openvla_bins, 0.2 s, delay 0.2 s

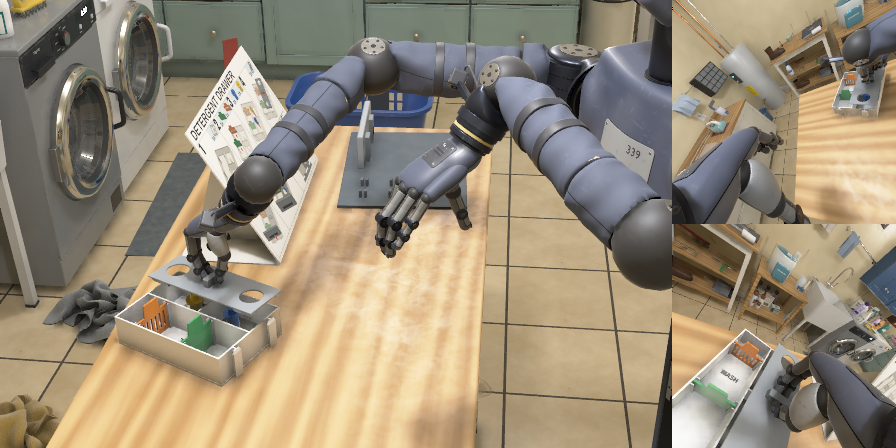R -204 81 1687, 4 86 51, -83 -25 49, 7, tips 15 33 124, 24 55 125, 7 55 126, -10 43 56, -22 42 51. L 117 10 1362, 4 86 51, 94 -21 27, 96, tips 15 12 123, 21 -106 124, 4 -106 125, -13 -107 122, -28 -104 102. Base. Camera 1909, -4 -86 -51

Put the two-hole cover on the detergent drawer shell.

126 129 130 131 128 127 0 128 128 128 128 128 128 128 128 128 128 128 128 128 128 128 128 128 128 128 128 128 255 128 128 128 128 128 128 128 128 128 128 128 128 128 128 128 128 128 128
